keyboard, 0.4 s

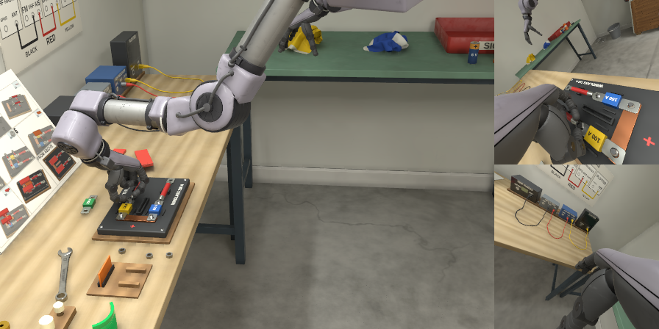R 149 521 1805, 0 100 0, -86 0 50, 96, tips 15 -12 123, 26 105 124, 5 106 125, -16 106 122, -40 102 103. L -289 667 1141, 0 100 -2, -61 -2 -80, 5, tips 15 -32 109, 22 -61 110, 5 -43 70, -11 -40 62, -27 -38 56. Base. Camera 704, -1 46 89, 100 3 0

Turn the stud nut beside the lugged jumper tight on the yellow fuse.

L> a2 s2 q50 x1 middle 0 0 3 ring 0 0 1 little 0 0 1
